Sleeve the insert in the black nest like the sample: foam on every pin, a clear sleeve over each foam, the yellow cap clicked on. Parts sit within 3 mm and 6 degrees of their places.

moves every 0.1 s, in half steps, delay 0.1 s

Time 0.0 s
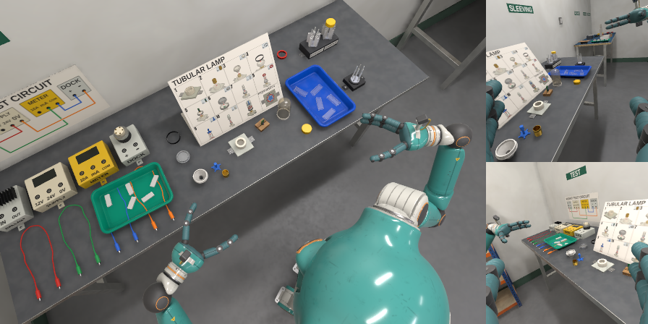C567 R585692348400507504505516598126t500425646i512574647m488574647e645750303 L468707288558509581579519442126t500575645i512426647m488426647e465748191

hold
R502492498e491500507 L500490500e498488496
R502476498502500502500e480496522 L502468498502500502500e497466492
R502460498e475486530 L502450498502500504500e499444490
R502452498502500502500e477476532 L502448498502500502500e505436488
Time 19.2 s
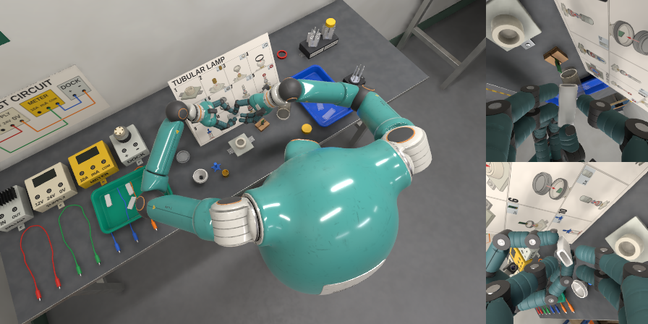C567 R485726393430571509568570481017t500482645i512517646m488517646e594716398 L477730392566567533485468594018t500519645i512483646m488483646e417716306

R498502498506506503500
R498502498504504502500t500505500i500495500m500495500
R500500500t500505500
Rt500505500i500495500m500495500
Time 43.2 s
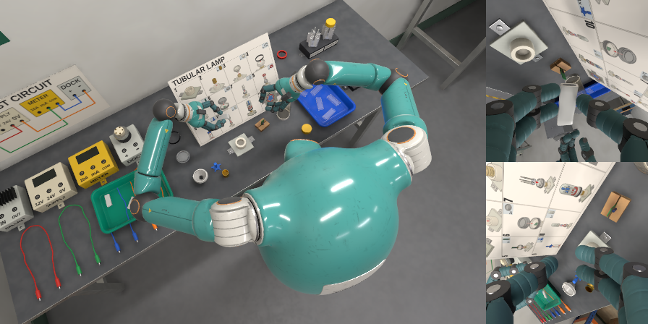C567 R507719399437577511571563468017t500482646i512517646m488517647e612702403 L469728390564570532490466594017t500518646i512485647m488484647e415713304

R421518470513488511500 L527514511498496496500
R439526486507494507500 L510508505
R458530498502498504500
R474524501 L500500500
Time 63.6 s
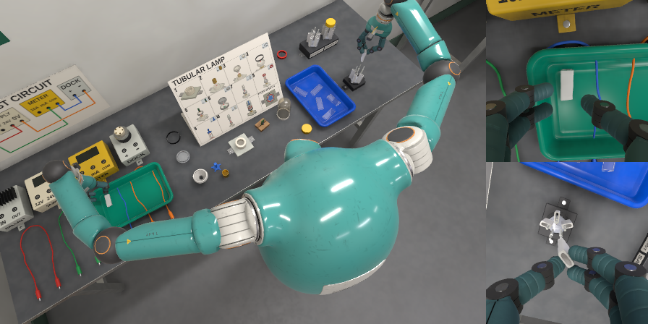C567 R613725463495600500421496562002t500490645i512510646m488507646e642684394 L354752325501600500593499536028t500523646i512478647m488478646e406690272

R502512502 L500514500
hold
hold
hold
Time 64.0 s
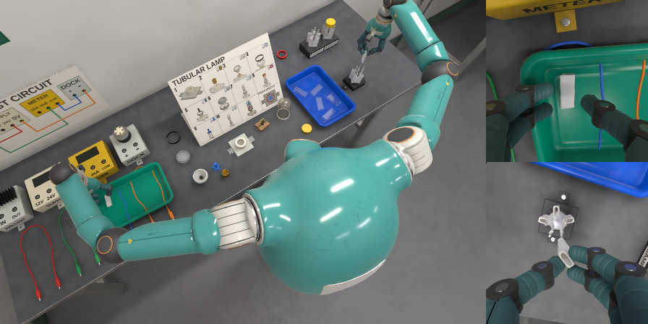C567 R614728464496600501424497564002t500490645i512510646m488507646e641685394 L354756325500600500594500535028t500523646i512478647m488478646e406692272

R500502498502500502500 L510508503500498500500
R500506496502500504500 L521516506500496498500
R501510494501500506500 L525522507502494496500
R501512494503500506500 L523524508502494496500
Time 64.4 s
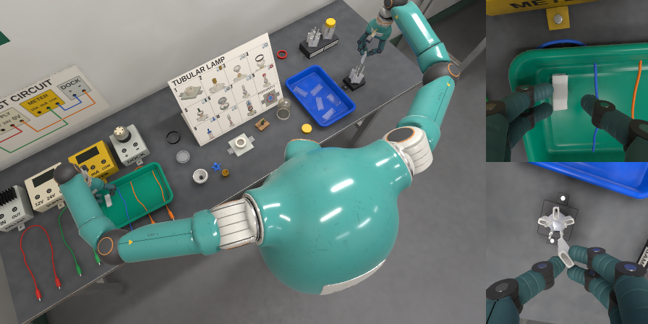C567 R614729463494600501424495564002t500490645i512510646m488507646e642686394 L357759326501600500593499537028t500523646i512478647m488478646e406692271

R500516496504498504500 L514522505502496496500
R500520498 L506514503
R500524500500500502500 L506508503
R500526500 L510502505
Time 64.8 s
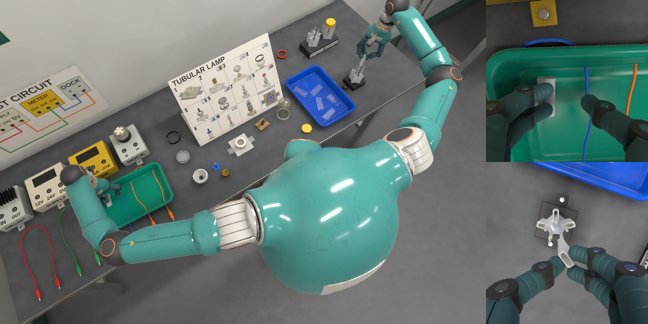C567 R614732462492600503423491564002t500490645i512510646m488507646e645688391 L360762327503600501592497539028t500523646i512478647m488478646e407695270

R500522500 L510498505
R500516500 L504492502
R500510500 L492486499498500502500
R500506500 L480484496498500504500
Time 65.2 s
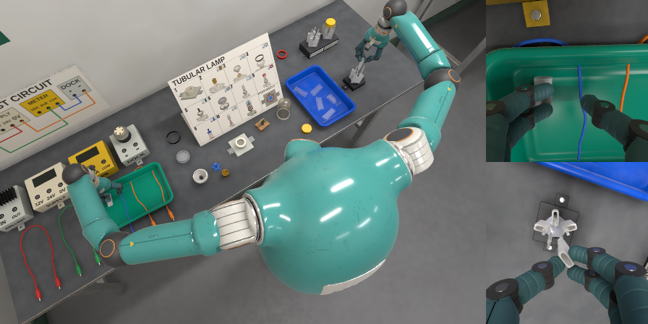C567 R614737462491600503424491564002t500490645i512510646m488507646e645690391 L361762328503600501592497539028t500523646i512478647m488478646e407694270

L477486494498500504500
L479492492498500504500
L486496497
hold
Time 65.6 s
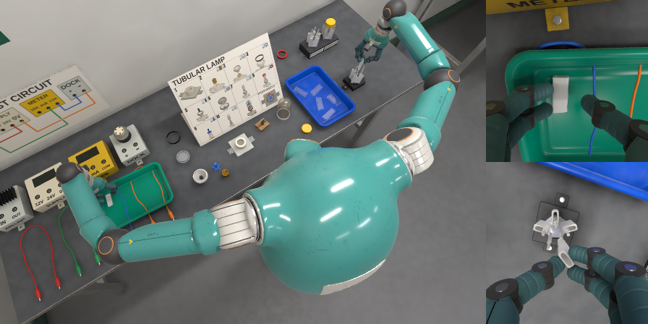C567 R614738462491600503424491564002t500490645i512510646m488507646e645690391 L356759326500600499592500539028t500523646i512478647m488478646e406693272

hold
hold
L500510500
L498522498
L498526498
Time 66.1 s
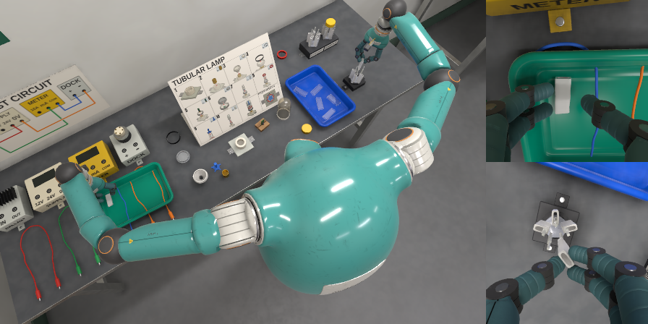C567 R614738462491600503424491564002t500490645i512510646m488507646e645690391 L356760326500600499592500539028t500523646i512478647m488478646e406693272

L498524498
L498518500
L500510502
L500504500e502510498
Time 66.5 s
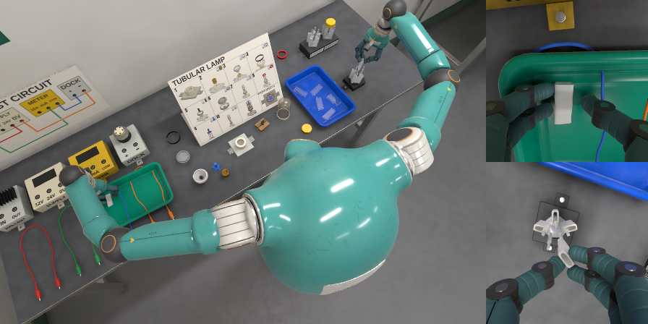C567 R614738462491600503424491564002t500490645i512510646m488507646e645690391 L356765326500600499592500539027t500523646i512478647m488479646e407695273

hold
hold
Lm500499501
R498502500
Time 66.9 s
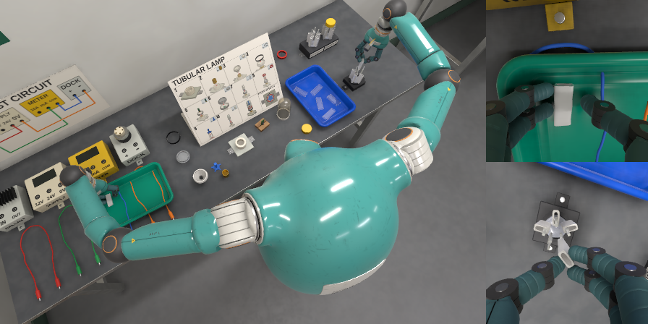C567 R614738462491600503424491564002t500490645i512510646m488507646e645690391 L356765326500600499592500539027t500523645i512478647m488479646e407697273

R498508500
R500516500 L500500500t500497500i500503500m500503500
R500526500500496500500 Lt500495500i500505500m500505500
R498536500500492500500
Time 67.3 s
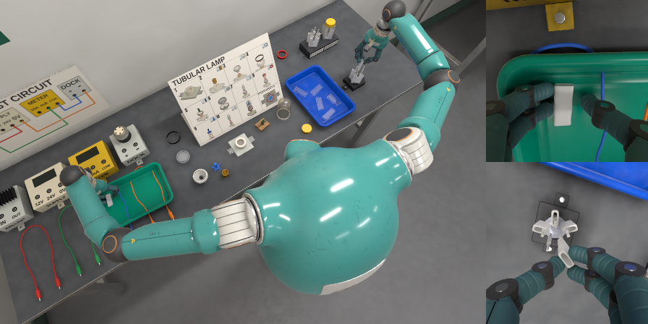C567 R614739462491600503424491564002t500490645i512510646m488507646e645691391 L356765326500600499592500539027t500523645i512479647m488479647e407697273

R498538502500490500500 Lt500499500i500501500m500502500
R500536502500490500500 Lt500499500i500501500m500501500
R500526500500492500500 Lt500499500i500501500m500501500
R500516500t500501500
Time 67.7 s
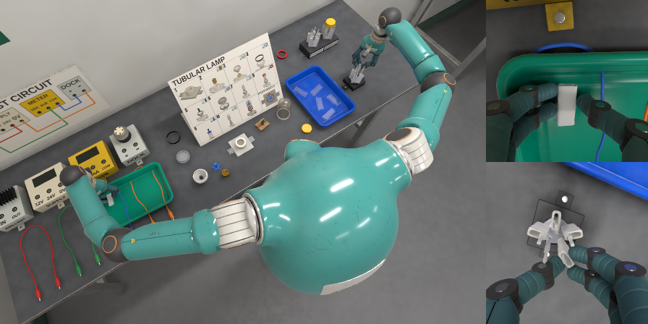C567 R614747463491600502419491558002t500490645i512510646m488507646e644694391 L356765326500600499592500539019t500519645i512482647m488483647e407697273

Ri500499500
Rt500499500i500501500m500501500 Li500501500m500501500
Rt500498500i500502500m500502500 Lt500499500
Rt500496500i500504500m500504500
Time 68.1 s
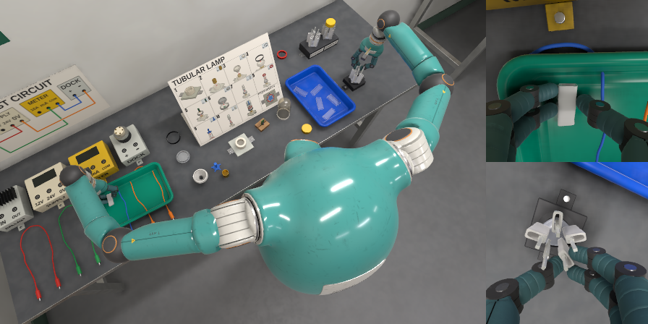C567 R614749463491600502418491557002t500489646i512510647m488507646e643695391 L356765326500600499592500539018t500518645i512483647m488483647e407697273

Li500501500
Rt500498500i500502500m500505500 Lt500498499m500502499
Li500502499
hold
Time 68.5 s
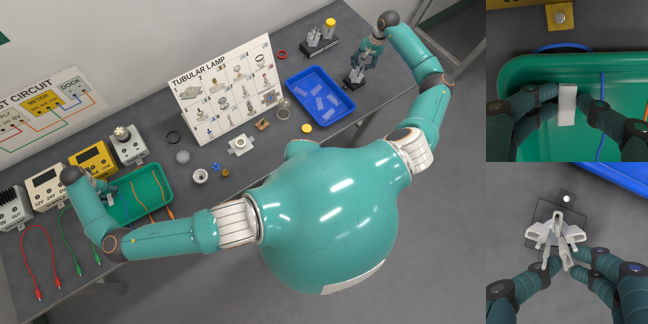C567 R614749463491600502418491557009t500486646i512513647m488511646e644695391 L356765326500600499592500539018t500518645i512483647m488483647e407697273

Lt500499500m500501500
Li500501500
R500490500 L500496500
R500476500 L500488500
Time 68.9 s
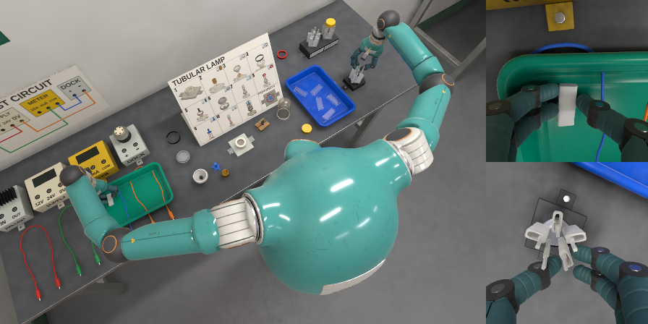C567 R614749463491600502418491557010t500486646i512513646m488514646e644695391 L356765326500600499592500539017t500518645i512484646m488484647e407697273

R500456500 L500474498
R498442500500498500500 L500460498
R489442493502490502500 L498440500502496498500
R477448486504482502500t500496500i500503500m500503500 L498426502502494496500
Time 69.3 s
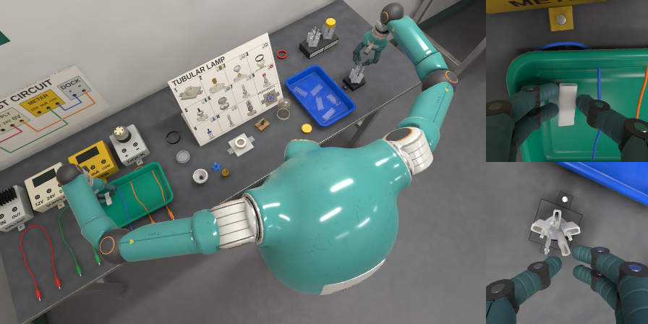C567 R614740463491600502418491557011t500486646i512513646m488514646e644691391 L356759326500600499592500539017t500518645i512484647m488484647e406694272

R462460474504468504500i500504500 L500416500503488492500
R447474467507454509500m500503500 L502412500505484488500
R440484462509448509500e509510491 L512420505505482486500
R436486459509446509500 L525436515503480486500
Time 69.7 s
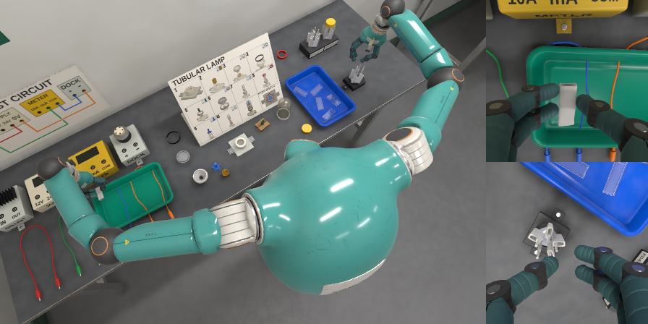C567 R607732459487599503409487540016t500483646i512516646m488516646e647688390 L356744326504600502589496546017t500518645i512484647m488484647e405685271

R434488457511444509500 L546460527504480484500
R432486459513444509500 L565480537504480484500e503508494
R434488459513444509500 L574492542504480484500e503518494
R434486457515444510500 L580496546504480484500
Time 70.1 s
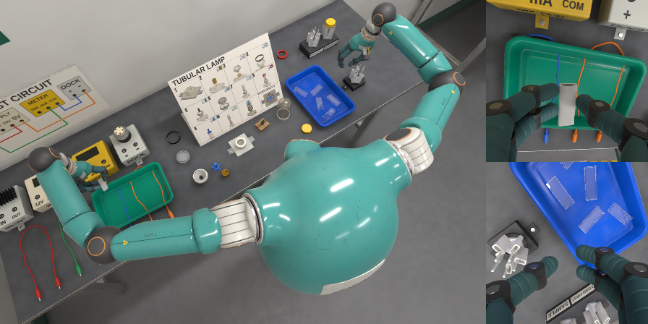C567 R592729450479598505402479498018t500482646i512517647m488517646e648690389 L364732330514599506580485558017t500518645i512484647m488484647e405682271

R434488459517446510500 L580498546502480484500
R434486459517446510500 L580496546502478484500
R432488457519446508500 L582498546504478484500
R434486459521448508500 L582498546504480484500
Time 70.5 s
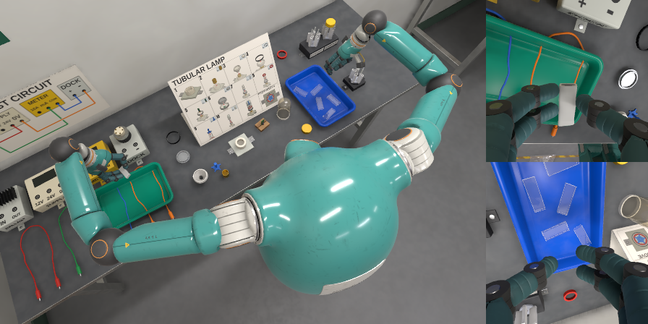C567 R575725440469595506417476450018t500482646i512517647m488517646e647692389 L384730342525596511566475571017t500518645i512484647m488484647e405686271

R434486459521448508500 L580498546502480482500
R434488459521448508500 L580496546500482482500e502528520
R434490459523448508500 L580498546500482482500e504532522
R432490459525448509500 L580498546500480482500
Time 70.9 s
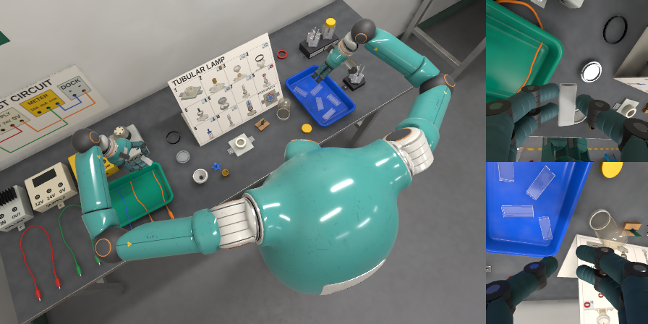C567 R560722431461592508445484418018t500482646i512517647m488517646e643695391 L402730352534592516551467579017t500518645i512484647m488484647e405691273

R434492457527448507500 L582496544498480482500
R434496457527450507500 L582498544498482482500
R434498459527450507500 L580498546500482482500
R432496459529450507500 L580498546500482482500
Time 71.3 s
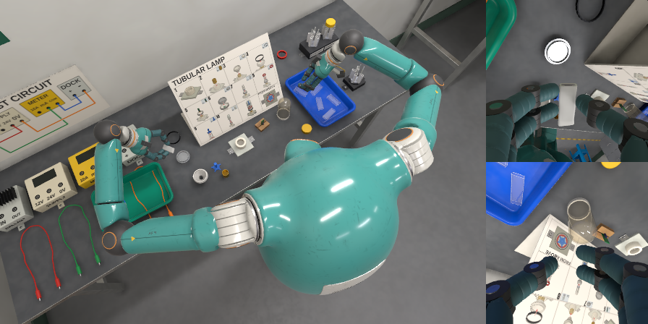C567 R545721422453588510482501402018t500482646i512517647m488517646e637698394 L421729362543588521534463586017t500518645i512484647m488484647e406696278

R432498457529452507500 L580496546498482480500
R434498457531454507500 L580496546496482479500
R434498459533454507500 L580498546496484481500e512534541
R434496459533454507500 L580498546496484481500
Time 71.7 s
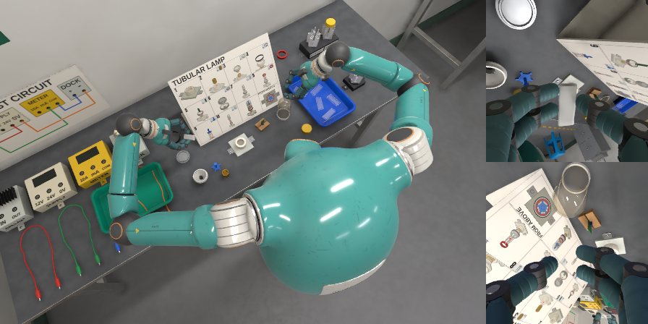C567 R529720413446583511518524405018t500482646i512517647m488517646e629701397 L439728372552581525516461591017t500518645i512484647m488484647e408702286

R434498459534454505500 L580498546496484479500
R432494457536454506500 L582496544496484479500
R432498457536456506500 L582498544496484481500
R434498459538458506500 L578498544496486481500
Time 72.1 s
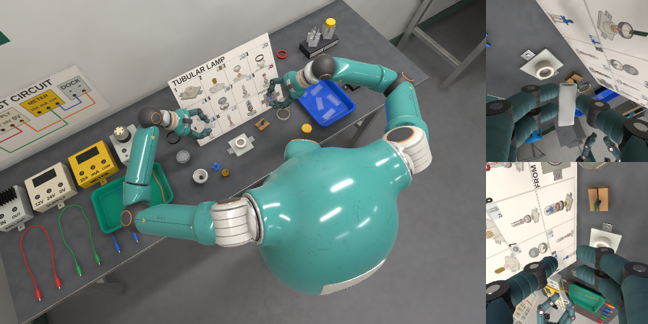C567 R514719404439578511548548427018t500482646i512517647m488517646e618703401 L457728382560574529500464593017t500518645i512484647m488484647e411709295

R434498459538458506500 L570504541496488483500
R434500459538460506500 L561512534497490488500
R437508468532466505500 L544514525499494494500
R440516478524476504500 L525512513500496496500
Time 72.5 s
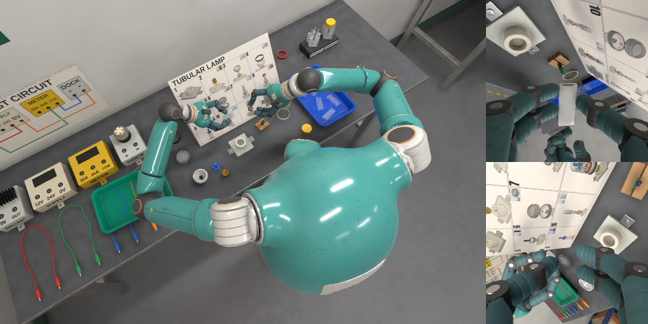C567 R498719395432572513564567462018t500482646i512517647m488517646e606704403 L473728391566568533487468594017t500518645i512484647m488484647e416715304

R449526491516486504500 L512508505500498498500
R458532498508494501500
R472524503502498500500
R484514502
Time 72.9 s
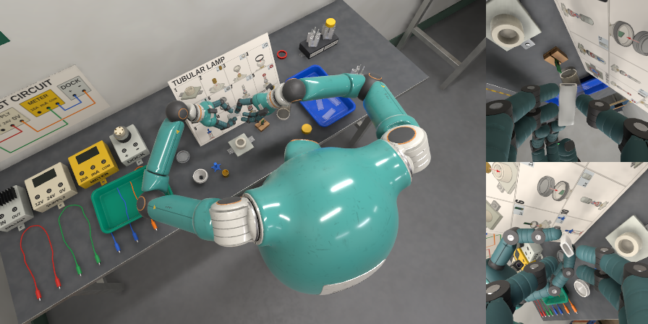C567 R486724392429570513567572480018t500482646i512517647m488517646e596707402 L477730393566567533485468594017t500518645i512484647m488484647e418716306

R494508501
hold
hold
R502502500t500502500i500498500m500498500
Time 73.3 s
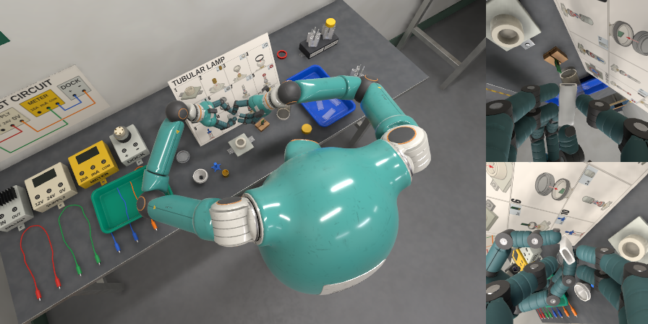C567 R484726392429570513567572480018t500482646i512517647m488517646e595708402 L477730393566567534485468594017t500518645i512484647m488484647e418716306

R502502502498502500500i500499500m500499500
R502502502t500503500i500497500m500497500
Rt500505500i500495500m500495500
Rt500505500
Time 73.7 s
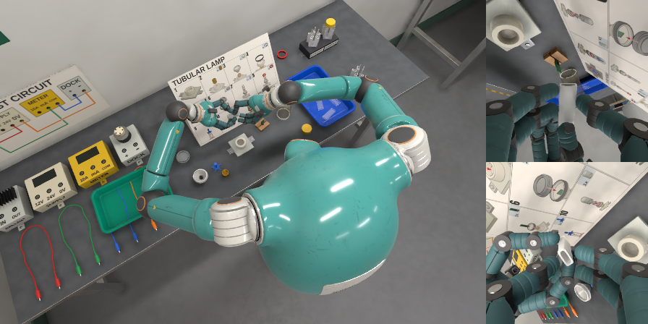C567 R485727393429570513567571479014t500484646i512515647m488515646e595708402 L477730393566567534485468594017t500518645i512484647m488484647e418716306

Rt500505500i500495500m500495500
Rt500505500i500495500m500495500
Rt500505500i500495500m500495500
Rt500501500i500499500m500495500
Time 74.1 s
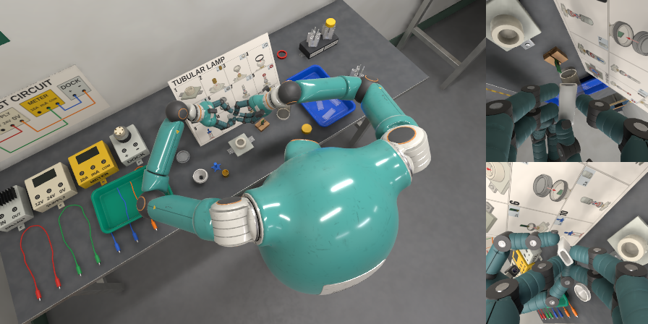C567 R485727393429570513567571479003t500490646i512511647m488509647e595708402 L477730393566567534485468594017t500518645i512484647m488484647e418716306

Rt500502499i500498499m500499500
Rt500503498i500497498m500499499
Ri500496499
hold
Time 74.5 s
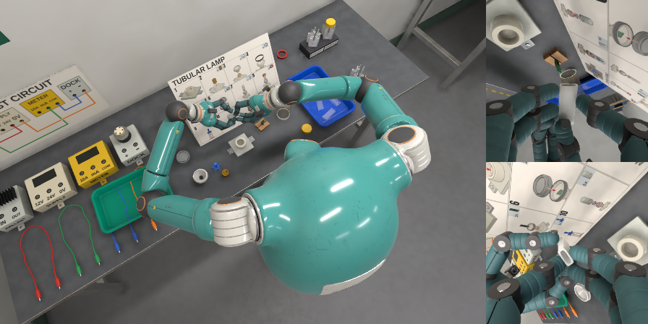C567 R485727393429570513567571479001t500491646i512510647m488508647e595708402 L477730393566567534485468594017t500518645i512484647m488484647e418716306

Rt500503499
Rm500499500
hold
Lt500499500i500501500
Lt500499500i500501500m500501500
Lt500501500i500499500m500499500
Lt500502500i500498500m500498500
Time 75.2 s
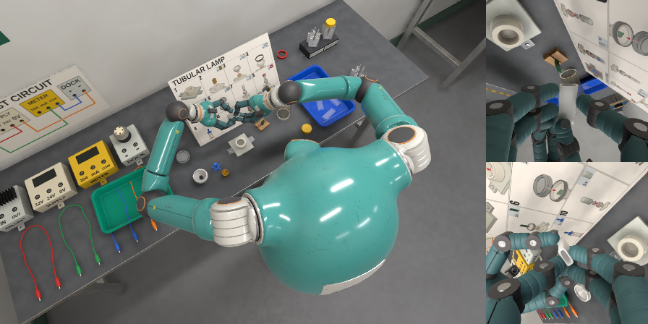C567 R485727393429570513567571479001t500491645i512510647m488508647e595708402 L477730393566567534485468594017t500518646i512484647m488484647e418716306

Lt500504500i500496500m500496500
hold
Lt500502500
Lm500497500
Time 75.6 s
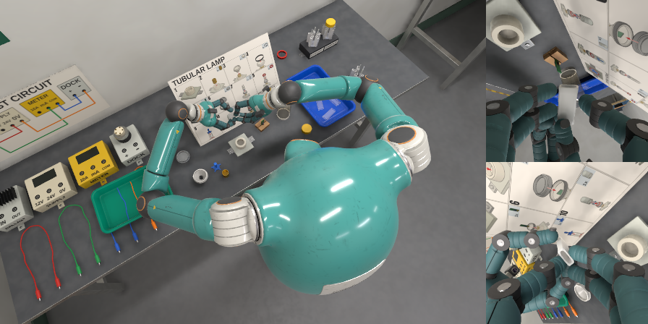C567 R485726393429570513567571479000t500491645i512510647m488508647e595708402 L477730393566567534485468594023t500521646i512481647m488482646e418716306

L498498500m500497501
L492490495m500496501
R502498500 L485482492e497496494
R510494501 L483472490502502504500m500498500
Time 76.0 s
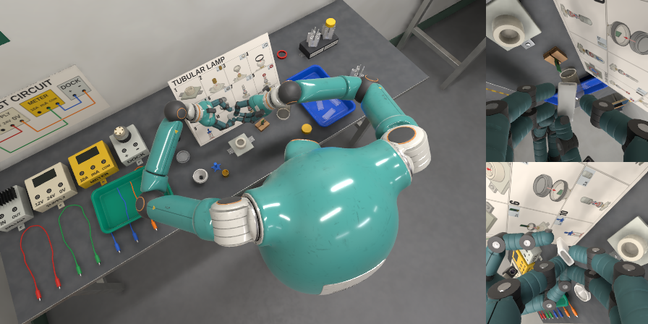C567 R485726393429570513567571479000t500491645i512510647m488507646e595708402 L476729392566567534485468594025t500522646i512480647m488479647e417716306

R522488504502498498500 L489466493505504511500t500503500i500496500m500497500
R544484519507492493500 L508466503508506519500
R565482537511486489500 L531468515509510527500i500497500m500499500
R581486556514480483500 L548472523511512531500
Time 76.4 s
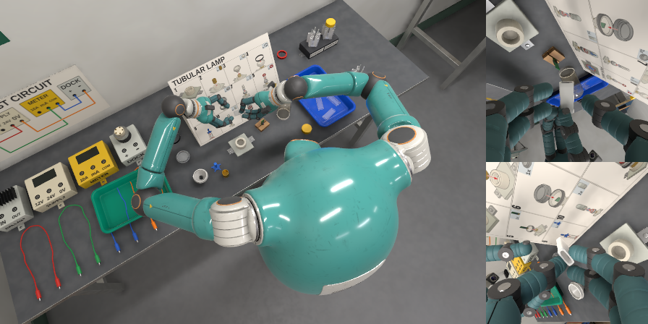C567 R492723395431572512570570484000t500491645i512510647m488507646e600705403 L475722392560572535492462592031t500524646i512477647m488476647e416712307

R590490569516476480500 L556474528511512533500
R593490574518474478500 L559476528511514535500
R593492572520474478500 L557480528509516535500
R593492574518474478500 L559484528507516535500
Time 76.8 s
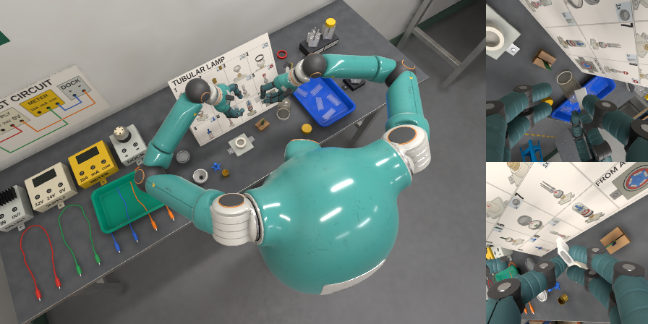C567 R512721410441580511581559506000t500491645i512510647m488507646e617693404 L487717398543583535513455589031t500525646i512476647m488476647e419703323

R591494572516472480500 L559488528505516535500
R593492574516470480500 L561492528504516537500
R595494574514470477500 L561496528505516535500
R595492574514470477500 L557498528503516532500
